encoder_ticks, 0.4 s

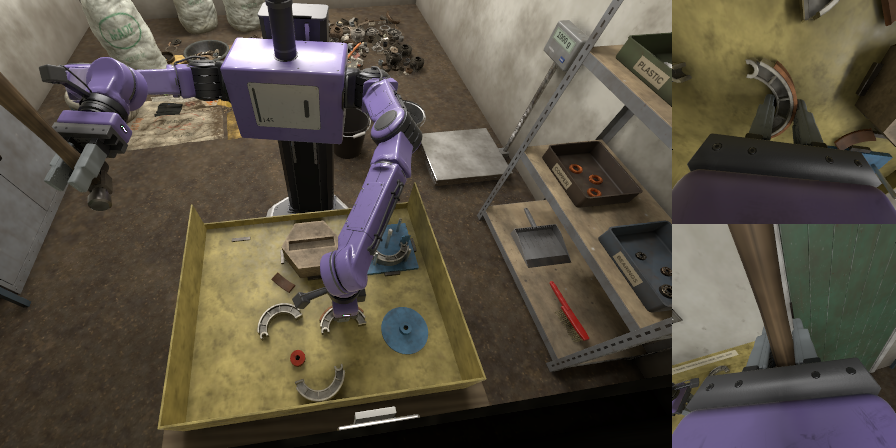R joints 114 58 98 111 -115 -74 -98, 626 -225 380, 99 2 -14, 2 -100 0, 26. L joints 109 15 48 46 101 95 -86, 667 210 24, 0 0 -100, -97 -22 0, 29. Torso joints 648. Base. Camera 921 217 756, -56 -5 -83, -9 100 0
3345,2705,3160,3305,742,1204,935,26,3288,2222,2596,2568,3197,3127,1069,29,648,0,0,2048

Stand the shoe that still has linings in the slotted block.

3347,2705,3161,3306,747,1200,934,17,3347,2219,2590,2563,3189,3200,1031,0,648,0,0,2048
